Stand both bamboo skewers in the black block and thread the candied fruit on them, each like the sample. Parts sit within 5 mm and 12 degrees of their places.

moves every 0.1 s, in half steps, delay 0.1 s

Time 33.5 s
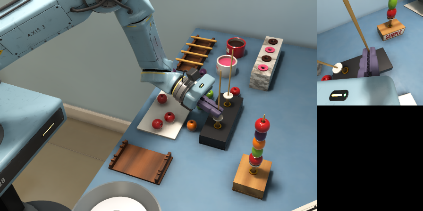C542 R531664417578526444442500419002e469576422

R500504500500500500516
hold
R500502500
hold
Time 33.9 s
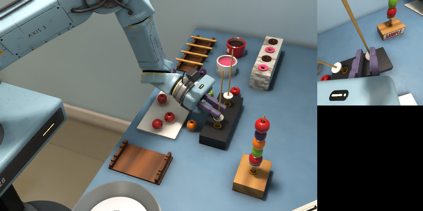C542 R531664417578526444442500419022e469577423

hold
hold
hold
R479492510
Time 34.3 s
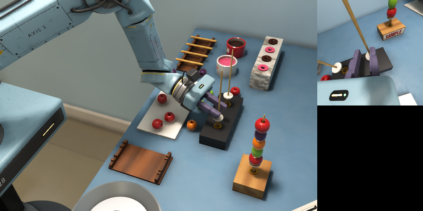C542 R531664417578526444442500419022e469576422

R459488522500500503518e487480510
R445492536506500508500
R438500543510500515500
R434506550516500521500
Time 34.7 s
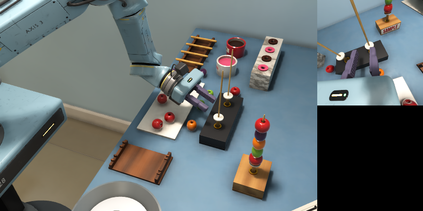C542 R522663423577531445442500419034e466573424

R435514552520500528500
R435518552522500532500e497480475
R435516552522502529500e500484475
R433518552523502531500e500488480
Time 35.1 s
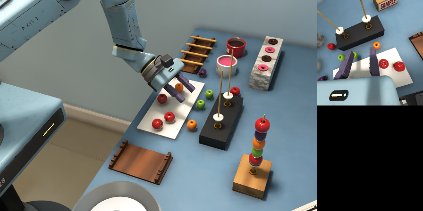C542 R507665434569554451442500418040e464567422

R433518554522500532500e503492477
R433516554522500532500
R437516550522502529500
R450512540519500524500
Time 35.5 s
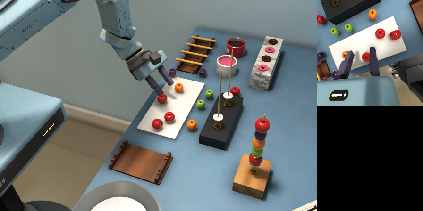C542 R492669446554575461442500419040e464565418

R466508526511500517500
R483506511506502508500
R494504506
hold
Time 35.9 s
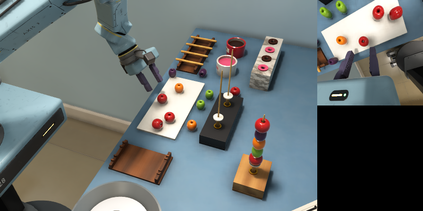C542 R486671451545583467442500419040e465565416

hold
R508516494
R515532490
R520538488e520534494
R521536490e520534491
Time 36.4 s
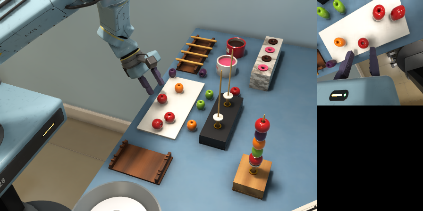C542 R488674450545583467441500419040e466568416

R518530490
R513524493
R507512499
R503506500
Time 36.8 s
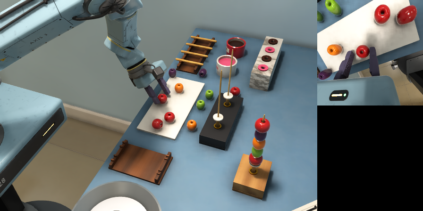C542 R491681448545583467441500419040e470574415

hold
hold
R500500500500498500487
hold
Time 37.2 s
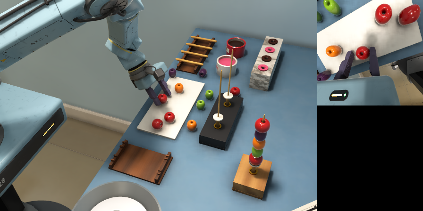C542 R492682448545583467441500419040e470575415

hold
R501500499500500500495
hold
hold
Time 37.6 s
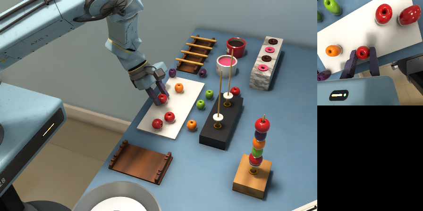C542 R492682448546583468442500418030e470575415

hold
R501472499
R507442493500498500500
R521422479500492500500
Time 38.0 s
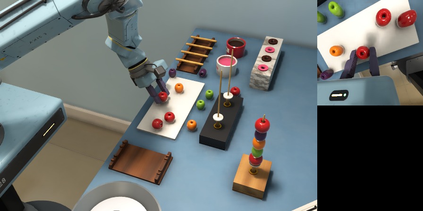C542 R492677448546583468442500418030e469573414

R536418466500486500500e472432439
R543416456501482501500e470434428
R549414450501480501500e462434427
R552418450500480500500e458442431
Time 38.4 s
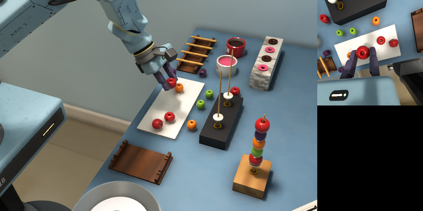C542 R500659439549583473452500412030e463558402

R553420449500480500500e458450434
R555420444500480500500e457454435
R555420444500480500500e458460440
R555426447500480500500
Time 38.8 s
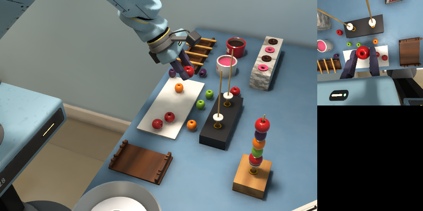C542 R512641427552583481466500406030e453546387

R555428447501482499500
R542444457501486499500
R529462470500490500500
R518482484500494500500
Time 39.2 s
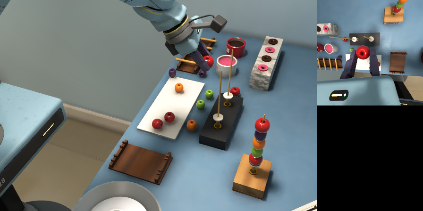C542 R522627417554583488478500402030e446540377

R506496494
hold
R499500501
hold
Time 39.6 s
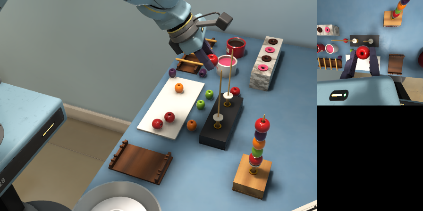C542 R523626416555583489480500402030e445540375

hold
R516502498
R530504495
R530508493
R520510494499500499500
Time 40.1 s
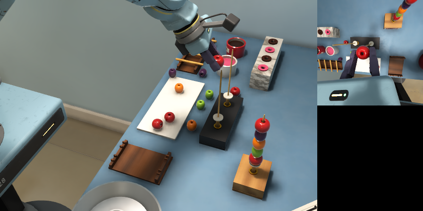C542 R528626415554583489480500402030e447542375

R510518498
R503524500e514516497
R500532500
R500544500
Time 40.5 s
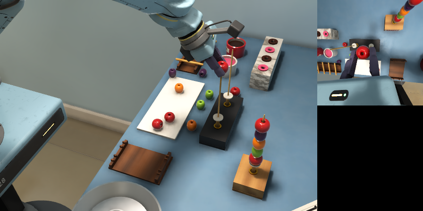C542 R529631415555583488480500402030e450545375

R500560500
R500574500
R500578500e537544500
R500576500e537548497
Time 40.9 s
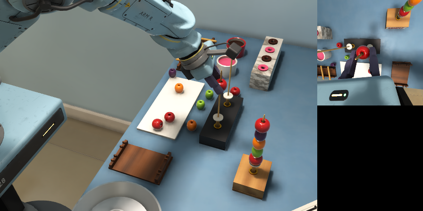C542 R530645415555583488480500402030e455551376

R499578499
R497576500
R499562501
R500546500
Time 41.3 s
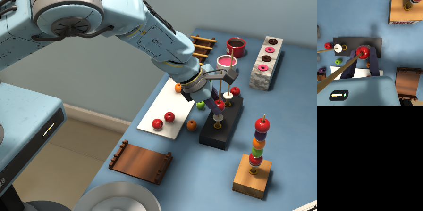C542 R529662415555583488480500402030e463561376

R500524500
hold
hold
hold
R500500500500500500510
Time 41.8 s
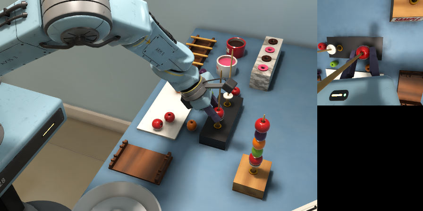C542 R529666415555583488480500402030e466566376

hold
hold
hold
hold
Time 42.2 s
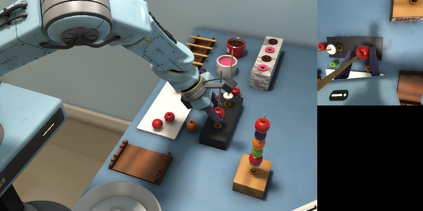C542 R529666415555583488480500402040e466566376

hold
R489484497
R476466499
R466454506e474460495
R461456517499502501500
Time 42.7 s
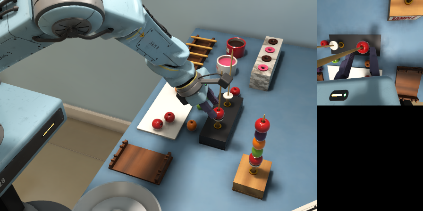C542 R526661415555583488480500402040e463562376

R458472537500506500500
R462496558500508500500
R475520577501512501500
R488532586500514500500
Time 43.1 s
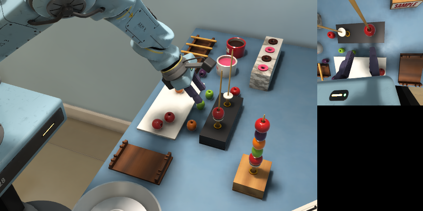C542 R518657424554583486475500403040e461556381

R502540586499514501500e535548573
R509542585499512501500e533556572
R515544579500512500500e528558572
R518542576500510500500e522556569
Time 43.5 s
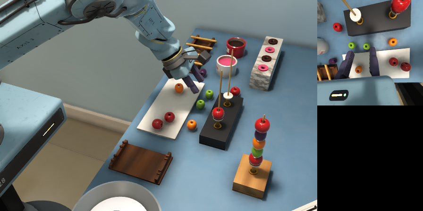C542 R518665441552583481466499406040e468566397

R516532558500508500500e516546555
R510520538501506499500
R504510518
R503504506
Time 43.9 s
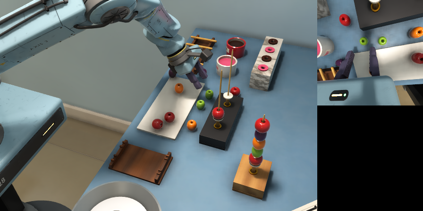C542 R521672455551583478460500408040e472576409

hold
R500500500
R501502499
R508514497
R517530491
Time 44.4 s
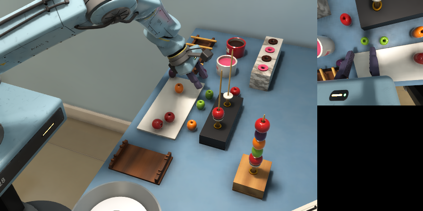C542 R522673455551583478460500408040e472576410

R521538490
R521536493
R518530496
R514524497
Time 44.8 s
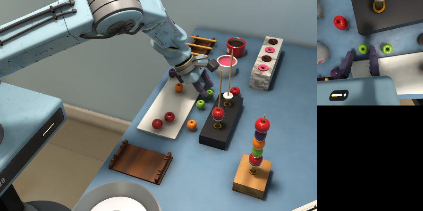C542 R526681453551583478460500408040e474583410

R508512497
R504504499
hold
hold
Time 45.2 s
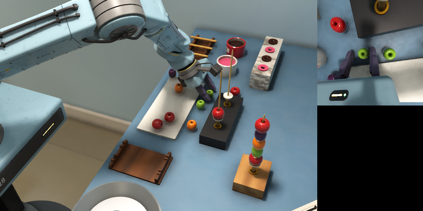C542 R528683452551583478460500408040e475586410

R500500500500500500483
hold
hold
hold
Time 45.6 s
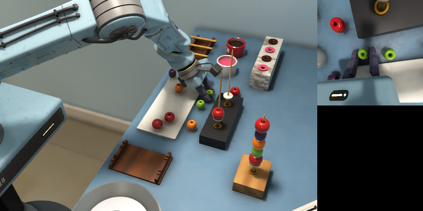C542 R528683452551583478460500408024e475586410

hold
hold
R499474499e497486492
R496446493
R487424479500496500500
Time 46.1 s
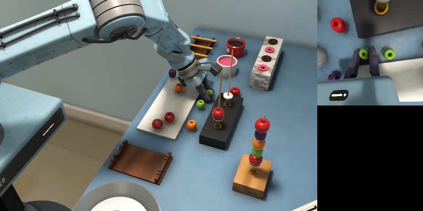C542 R528681452551583478460500408023e475584410

R477416466499492501500
R474410452500490500500e467416442
R474412447500490500500e463420435
R481412442500490500500e457422435
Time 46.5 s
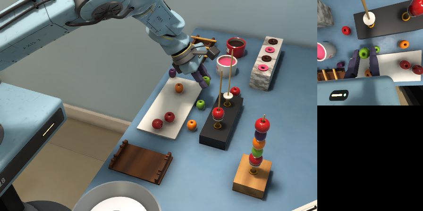C542 R524663445552583480465500406023e469568401

R488414441500490500500e451428438
R495416436500490500500e447434437
R502416435499490501500
R509418433500490503500
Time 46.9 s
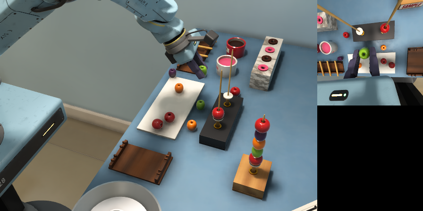C542 R521644432554583484472500404023e458552386

R513426438501492501500
R514444449500494500500
R512460465500496500500
R508482483500498500500
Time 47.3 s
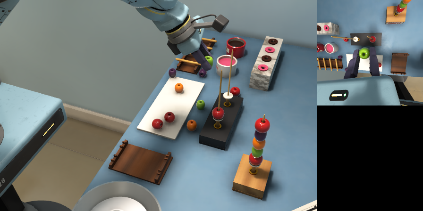C542 R523628419554583488479500402023e447542376

R503494494
hold
R500500500
R504502499
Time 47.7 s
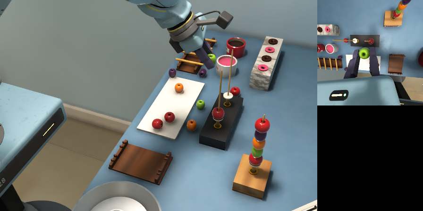C542 R524626417554583489480500402023e445541374

R517502497
R530502495e518518493
R530506495
R524510496
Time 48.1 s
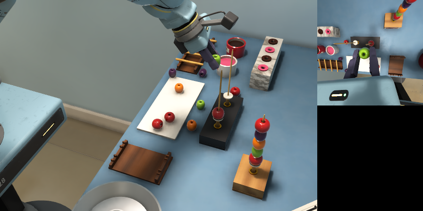C542 R527626416554583488480500402023e448543374

R511516500
R503526500
R500538500
R500550500
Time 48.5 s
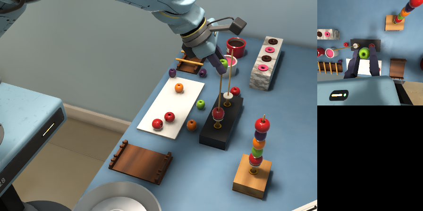C542 R530630416554583488480500402023e451546374

R499566499
R499578499e534542497
R500584500e537550497
R500582500e535548498
